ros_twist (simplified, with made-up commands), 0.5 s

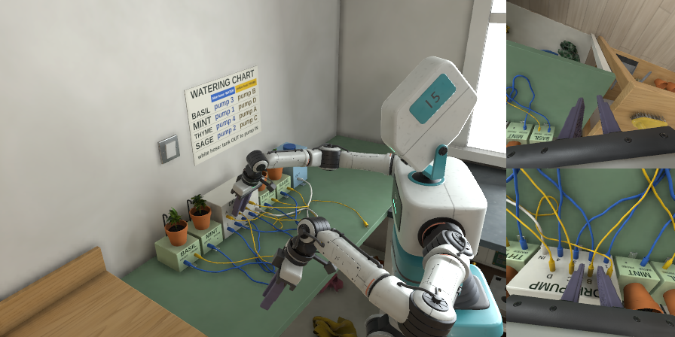R 690 -170 106, 37 -19 -91, 47 88 0, 28. L 497 330 155, 47 0 -88, 0 100 0, 29. Base. Camera 328 1155 955, 19 -88 -44, -98 -19 -6

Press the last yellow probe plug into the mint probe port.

right_twist: {linear: {x: -0.062, y: -0.011, z: 0.070}, angular: {x: 0.00, y: 0.00, z: 0.08}}
right_gripper: {position: 0.028}
left_twist: {linear: {x: -0.032, y: -0.080, z: -0.004}, angular: {x: -0.01, y: 0.01, z: -0.77}}
left_gripper: {position: 0.029}
cmd_vel: {linear: {x: 0.000, y: 0.000}, angular: {z: 0.000}}
